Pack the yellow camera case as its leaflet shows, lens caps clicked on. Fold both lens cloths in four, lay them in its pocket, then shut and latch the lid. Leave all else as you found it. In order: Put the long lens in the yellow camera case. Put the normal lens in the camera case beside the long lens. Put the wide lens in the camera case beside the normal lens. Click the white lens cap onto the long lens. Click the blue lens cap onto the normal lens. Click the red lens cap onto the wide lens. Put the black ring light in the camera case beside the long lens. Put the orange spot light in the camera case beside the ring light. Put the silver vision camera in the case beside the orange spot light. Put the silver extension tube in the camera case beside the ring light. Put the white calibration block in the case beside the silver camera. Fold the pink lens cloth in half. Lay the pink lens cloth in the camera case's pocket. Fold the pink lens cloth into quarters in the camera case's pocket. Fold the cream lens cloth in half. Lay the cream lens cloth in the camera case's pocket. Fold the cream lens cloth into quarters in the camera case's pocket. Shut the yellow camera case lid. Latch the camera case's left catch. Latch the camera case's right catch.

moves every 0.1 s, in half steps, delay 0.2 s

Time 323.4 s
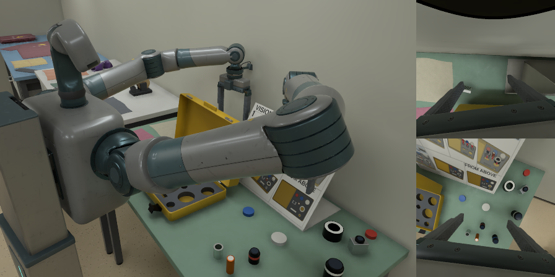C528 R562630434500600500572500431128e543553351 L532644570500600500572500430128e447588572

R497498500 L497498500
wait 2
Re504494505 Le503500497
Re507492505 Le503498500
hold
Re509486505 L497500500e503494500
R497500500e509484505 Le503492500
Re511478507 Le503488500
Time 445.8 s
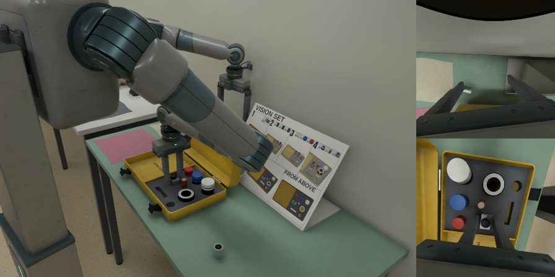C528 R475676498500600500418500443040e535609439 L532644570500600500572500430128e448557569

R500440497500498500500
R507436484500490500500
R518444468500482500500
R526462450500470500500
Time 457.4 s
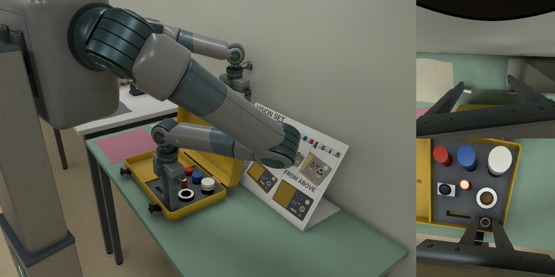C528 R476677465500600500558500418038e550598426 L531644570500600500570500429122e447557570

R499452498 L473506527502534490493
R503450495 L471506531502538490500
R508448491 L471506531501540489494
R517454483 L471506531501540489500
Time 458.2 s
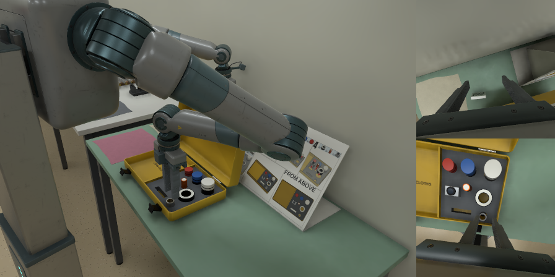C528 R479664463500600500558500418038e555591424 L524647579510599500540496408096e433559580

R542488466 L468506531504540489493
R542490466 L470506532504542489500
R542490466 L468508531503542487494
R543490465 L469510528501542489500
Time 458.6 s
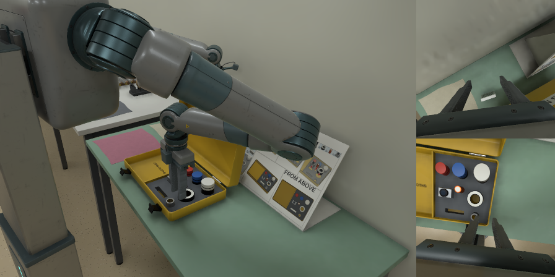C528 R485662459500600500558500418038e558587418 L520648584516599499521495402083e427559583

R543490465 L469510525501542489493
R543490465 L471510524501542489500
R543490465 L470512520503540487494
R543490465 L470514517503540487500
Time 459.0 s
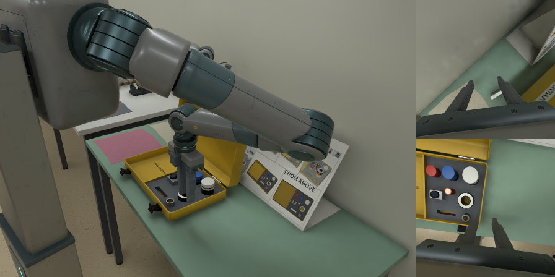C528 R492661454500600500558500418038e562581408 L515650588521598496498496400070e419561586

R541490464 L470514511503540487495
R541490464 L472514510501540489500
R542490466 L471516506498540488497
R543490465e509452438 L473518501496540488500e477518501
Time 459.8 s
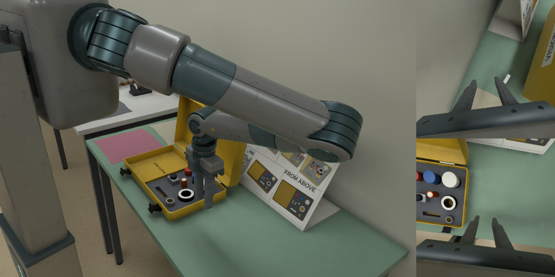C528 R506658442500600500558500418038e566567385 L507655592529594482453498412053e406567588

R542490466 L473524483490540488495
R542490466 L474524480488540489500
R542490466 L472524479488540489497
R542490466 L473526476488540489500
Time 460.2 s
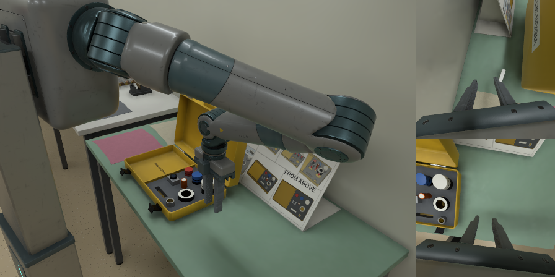C528 R513656437500600500558500418038e565561375 L503659590530591471435497424048e404572587

R543490465500500500503 L473526473490540488497
R543490465 L473528473490538488500
R542490466 L471526474490538488500
R537492470 L473524476490534490500
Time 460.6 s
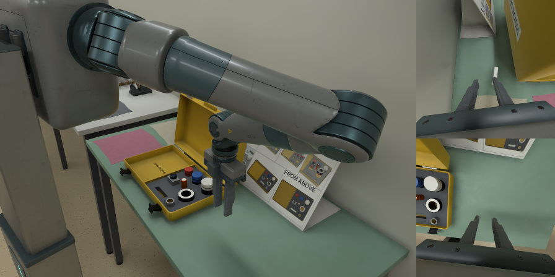C528 R520655432500600500558500418041e563555365 L499663587528587459420497440042e405577585

R530492473 L478520479491530492500
R522494480 L482516484492522494500
R513496487 L487510490496516495497
R506496492 L492504494497510497497
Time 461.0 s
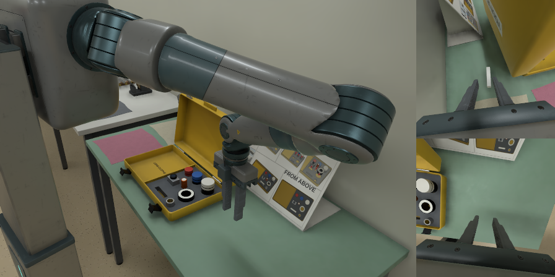C528 R526654428500600500558500418041e561551359 L496667583525583450411499454042e407580583

hold
L496500498
hold
hold
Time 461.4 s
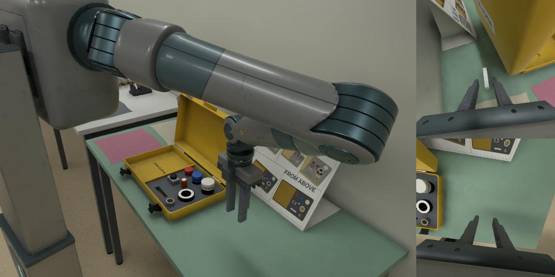C528 R528654426500600500558500418041e560550356 L494668582523582447408500461039e409581581

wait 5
L494496499
hold
hold
hold
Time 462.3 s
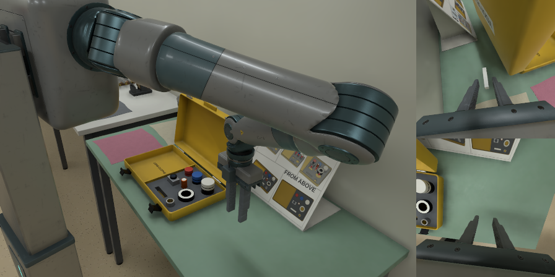C528 R528654426500600500558500418041e560550356 L494668582522582447408500461039e408581581

hold
L499500496
L499502493
L501508492
L503514487e513502494
L505520483
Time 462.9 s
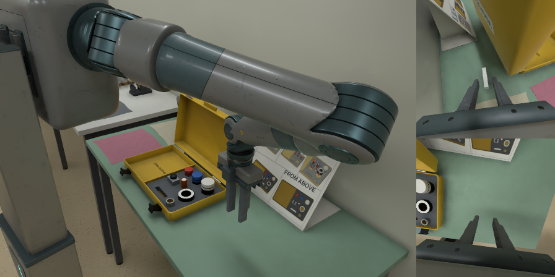C528 R528654426500600500558500418041e560550356 L494669582522582447408500461039e408582581

L506522482
L506526479
L506526479
L506524479
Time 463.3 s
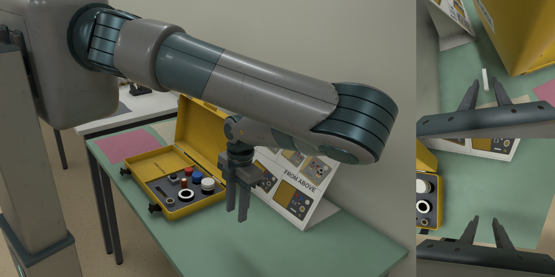C528 R528654426500600500558500418041e560550356 L495671580522582447408500461039e409582581

L506520482502500499500
L504516486
L502512490
hold
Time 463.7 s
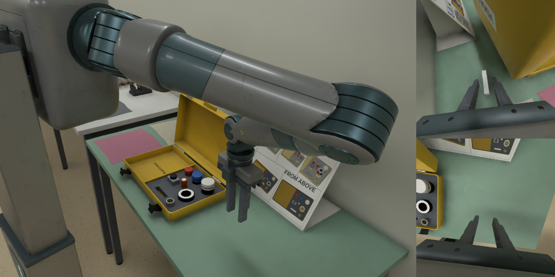C528 R528654426500600500558500418041e560550356 L497676576523582447408500461039e411585579

hold
hold
hold
L497498500500500500461
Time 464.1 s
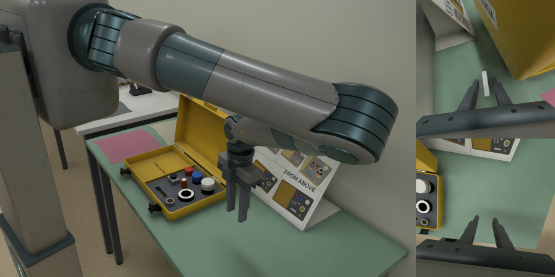C528 R528654426500600500558500418041e560550356 L497677576523582447408500461039e412586578

hold
hold
hold
hold
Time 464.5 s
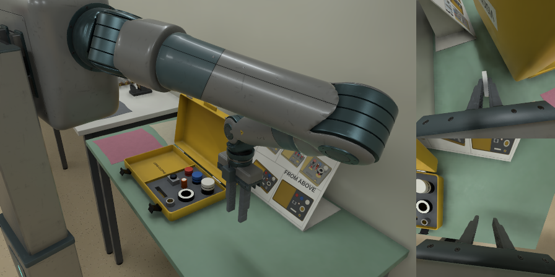C528 R528654426500600500558500418041e560550356 L497677576522582447408500461013e412586578

hold
L496490501
L494480505
L491464515
L486448524
L475438539
L461432550
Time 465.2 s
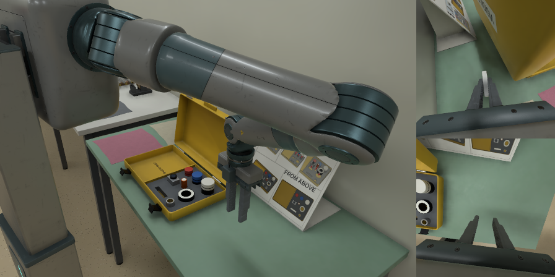C528 R528654426500600500558500418041e560550356 L497674577523582447408500461013e411585579

L447440561
L435452569e463468525
L426460571e459470523
L419466568e455472521
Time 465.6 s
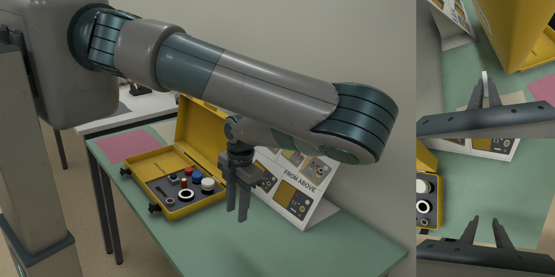C528 R528654426500600500558500418041e560550356 L490664586523582447408500461013e403579584

L410470550500498500500e432476521
L402474531
L396478502500494500500
L396484477
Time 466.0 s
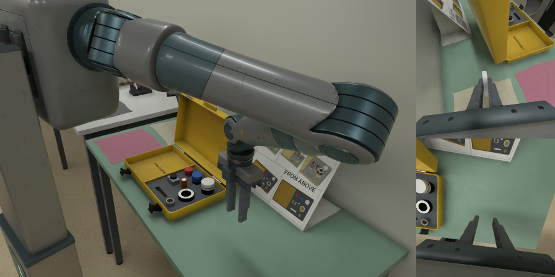C528 R528654426500600500558500418041e560550356 L477660595523582448408500460013e393574588

L399488456497492500500
L405490443
L408492438497492500500e385482495
R500500500 L411494438e394478493
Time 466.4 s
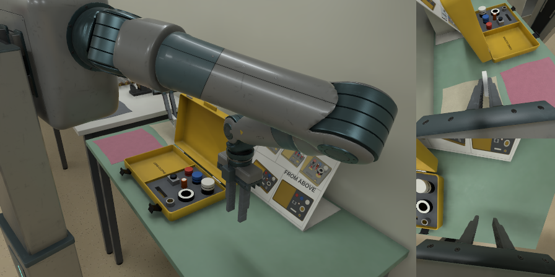C528 R528654426500600500558500418041e560550356 L461658591525582449410500457013e373572589

L418494440498494501500
L430494449
L446496459498496501500
L460496470
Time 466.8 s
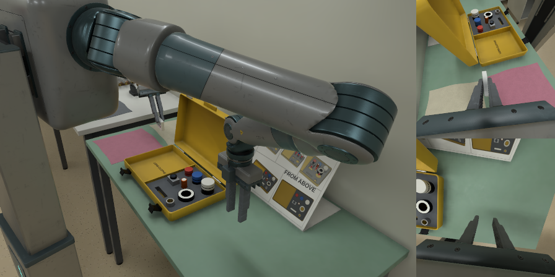C528 R528654426500600500558500418041e560550356 L450657583526582450411500454013e360570589

L478496482499498498500
hold
hold
hold
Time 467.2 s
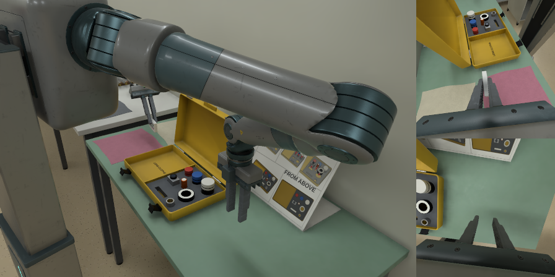C528 R528654426500600500558500418041e560550356 L444657578527582449412500453013e352568587

hold
L497500490
L495500478500498500500
L492500458
L488500440500496500500
L486500419500494500500
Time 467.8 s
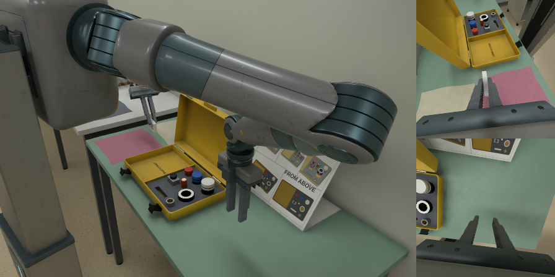C528 R528654426500600500558500418041e560550356 L443657577528582449412500452013e350568587

L483500403500492500500
L481500391500492500500
L481500384500492500500e468494490
L482500380499492498500
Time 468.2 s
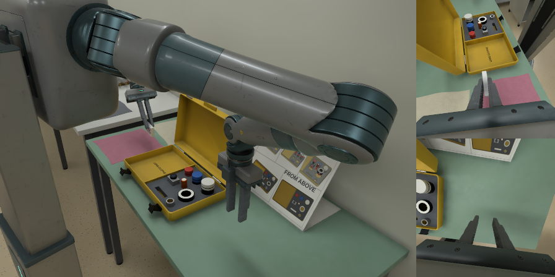C528 R528654426500600500558500418041e560550356 L441658564529582451414500449013e344567585

L484500379499492498500
L491500378499492498500
L498500378499492498500
R499498498 L508502380
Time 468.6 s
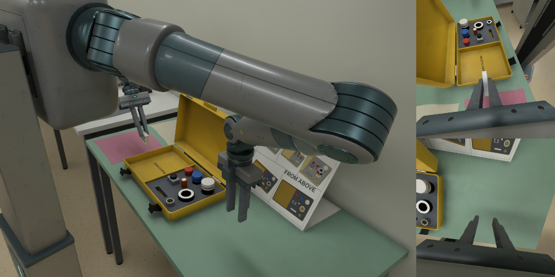C528 R528654426500600500558500418041e560550356 L439658549531582452416500446013e341567584

L518502382500496500500
L529504384
L539504386
L548504388
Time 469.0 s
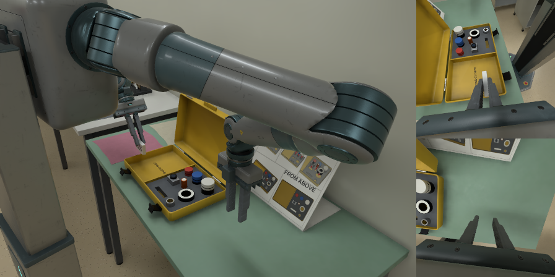C528 R528654426500600500558500418041e560550356 L440659528533582453418500443013e343573582

L555504393
L559504395e587576483
L562504398e593576478
L563504397
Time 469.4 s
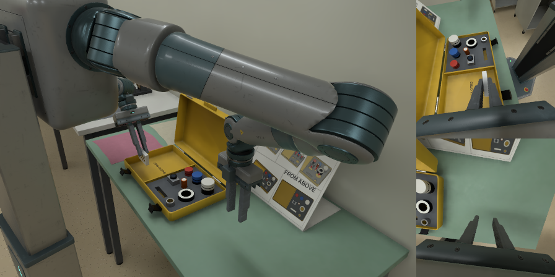C528 R528654426500600500558500418041e560550356 L447660513533582453418500443013e351582581

L563504397
L560506397
L558508404
L546524421
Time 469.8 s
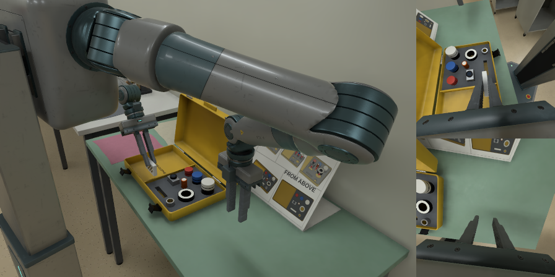C528 R528654426500600500558500418041e560550356 L458661495533582453418500443013e370597575

L533536442
L518542468
L506536485
L501524494
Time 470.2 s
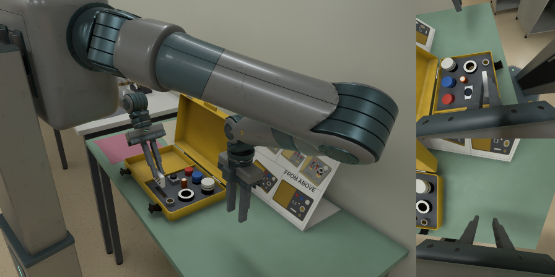C528 R528654426500600500558500418041e560550356 L465665483532582453418500443013e379606568

hold
hold
hold
hold
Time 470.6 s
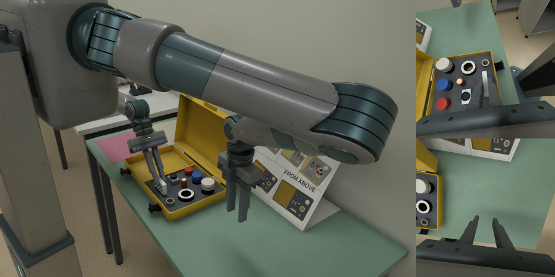C528 R528654426500600500558500418041e560550356 L466669482533582453418500443013e379608567

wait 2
L497500497499498498500
L497504497
L497508497
L499512498
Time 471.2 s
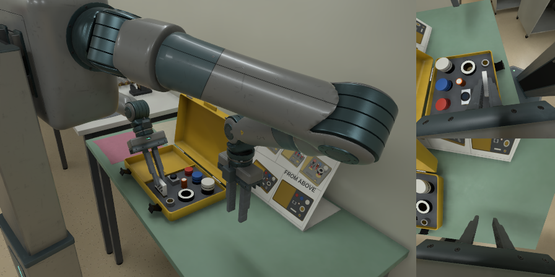C528 R528654426500600500558500418041e560550356 L466669481533582453418500442013e379608567

L497514500
L497514500
L497514500
L497514500
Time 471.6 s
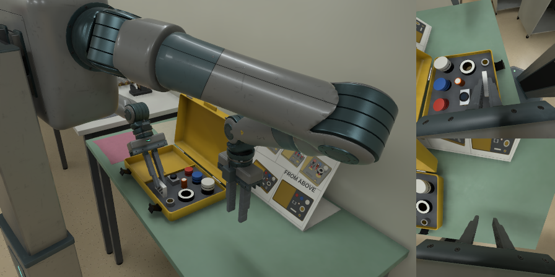C528 R528654426500600500558500418041e560550356 L466671481534582453419500442013e378609566

L497514500
L497512500
L497512500
L497512500
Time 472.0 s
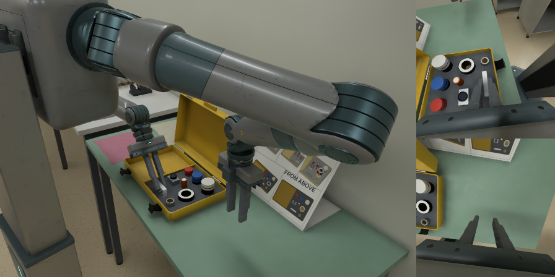C528 R528654426500600500558500418041e560550356 L466674481534582453419500442013e377609565

L497512500
L497510500
L497498500
hold
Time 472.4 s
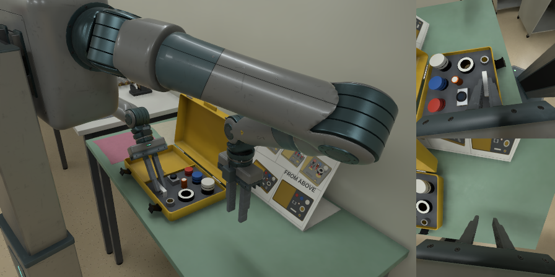C528 R528654426500600500558500418041e560550356 L466675481534582453419500442013e377610565

hold
hold
hold
hold
L498498501500500500510
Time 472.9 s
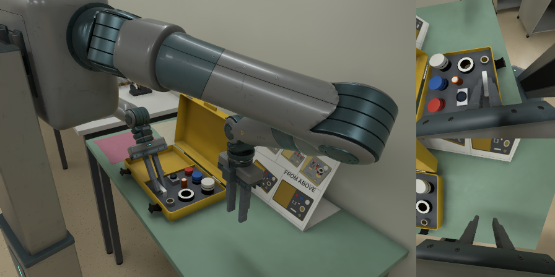C528 R528654426500600500558500418041e560550356 L466675481534582453419500442013e377610565

L498498501500500500508
hold
hold
hold
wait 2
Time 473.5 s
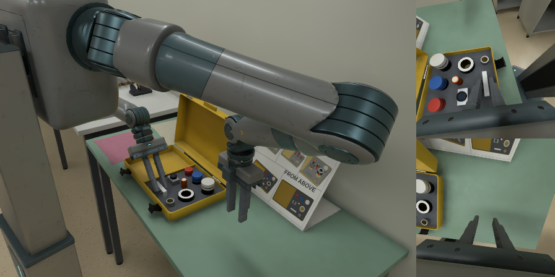C528 R528654426500600500558500418041e560550356 L466675481533582453419500442021e377610565

hold
R495498504500504500500 L497494500
R493500511500508500500 L496488501
R488500520500514500500 L494478505
R484502531500520500500 L494468508
R479504540500528500500 L490458510
R475504549500532500500 L490452513
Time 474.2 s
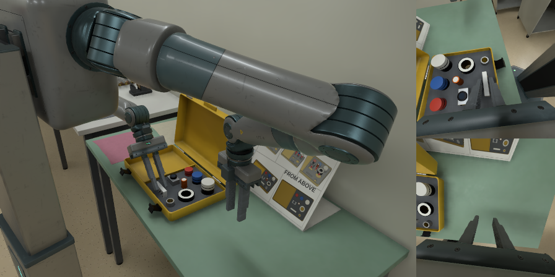C528 R527654428500600500554500416041e560551358 L466673482533582453419500442021e377609566

R470506552500536500500 L491456520503500503500
R471504557500538500500 L495464525508498506504
R471506557500540500500 L497478531512496511500
R471506557499540498500 L499486534513494513500
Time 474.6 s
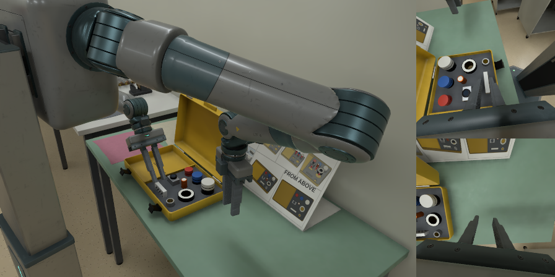C528 R523655436499600500536500407041e564557368 L465666485533583455419500442025e377605569

R471506557500540500500 L502492537516494513500
R470504558502540499500 L502494537516494513504
R470504558502540499500e507536572 L503494539517494515500
R469506556500540500500e505536573 L503494539517494515500
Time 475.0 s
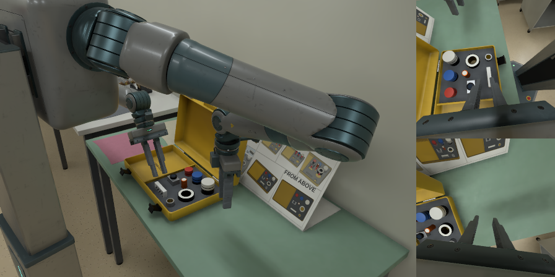C528 R519656445500600500515500401041e566563379 L465664490528588462421499439029e381604571

R471506557500540500500e502534573 L503494539517494515500
R471506557500540500500 L503494539516494513504
R471506557500540500500 L500496538516494513500
R470504558502540499500 L500494538517494515503
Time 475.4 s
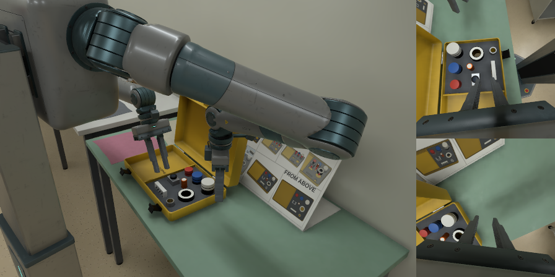C528 R516657453500600500496500400041e566567388 L466664496523593470423499437033e386602572

R470506558502540499500 L500494538517494515500
R469506556500540500503 L502494540517494515500
R471506557500540500500 L502494540517494515500
R473506556500540500500 L502494540517494515504
